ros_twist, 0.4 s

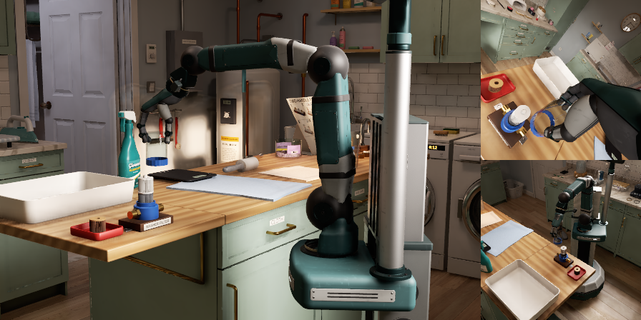R 515 -162 230, 0 -1 -100, 93 -36 1, 49, tips 15 12 124, 21 77 125, 3 76 125. Base. Camera 187 1521 425, 6 -99 -15, -100 -6 0

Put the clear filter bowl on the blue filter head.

twist: {linear: {x: 0.040, y: 0.088, z: -0.027}, angular: {x: 0.01, y: 0.00, z: 0.18}}
gripper: {position: 0.035}
thumb: {thumb_x: 0.000, thumb_y: 0.000, thumb_z: 0.000}
index: {index_x: 0.000, index_y: 0.000, index_z: 0.000}
middle: {middle_x: 0.000, middle_y: 0.000, middle_z: 0.000}
cmd_vel: {linear: {x: 0.000, y: 0.000}, angular: {z: 0.000}}
